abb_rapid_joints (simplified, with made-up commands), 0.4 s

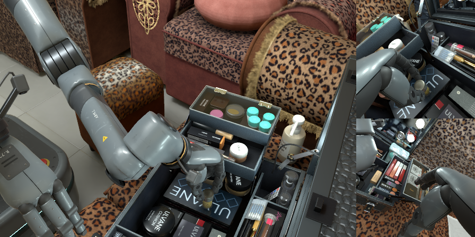R joints 79 61 -63 95 -115 73 -126, 618 -102 252, 0 0 -100, 100 0 0, 96, tips 17 -13 122, 29 106 123, 6 107 125, -18 107 121. L joints 55 0 -11 44 -21 -95 106, 723 182 95, 16 -6 -99, -13 -99 3, 9, tips 16 -27 124, 25 -62 125, 6 -44 68, -13 -41 61. Torso joints 285. Camera 967 -234 734, -45 59 -67, 79 62 0
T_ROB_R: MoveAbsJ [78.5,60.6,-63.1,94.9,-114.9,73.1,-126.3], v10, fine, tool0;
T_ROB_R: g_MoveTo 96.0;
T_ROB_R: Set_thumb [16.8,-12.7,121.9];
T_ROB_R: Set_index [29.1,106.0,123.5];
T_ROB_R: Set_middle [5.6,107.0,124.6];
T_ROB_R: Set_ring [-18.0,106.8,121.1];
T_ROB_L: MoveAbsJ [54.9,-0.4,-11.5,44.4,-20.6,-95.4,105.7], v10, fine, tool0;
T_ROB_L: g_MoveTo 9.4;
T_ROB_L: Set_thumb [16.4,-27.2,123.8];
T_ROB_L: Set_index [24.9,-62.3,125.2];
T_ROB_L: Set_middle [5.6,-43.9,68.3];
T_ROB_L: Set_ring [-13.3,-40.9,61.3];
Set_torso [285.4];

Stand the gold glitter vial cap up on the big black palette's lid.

T_ROB_R: MoveAbsJ [78.5,60.5,-63.2,94.8,-114.9,73.1,-126.3], v10, fine, tool0;
T_ROB_L: MoveAbsJ [54.6,-0.4,-11.6,43.8,-20.6,-94.6,106.1], v20, fine, tool0;
T_ROB_L: g_MoveTo 0.0;
T_ROB_L: Set_thumb [17.4,-32.4,122.7];
T_ROB_L: Set_index [24.9,-57.1,123.7];
T_ROB_L: Set_middle [5.6,-43.9,68.2];
T_ROB_L: Set_ring [-13.2,-40.9,61.2];
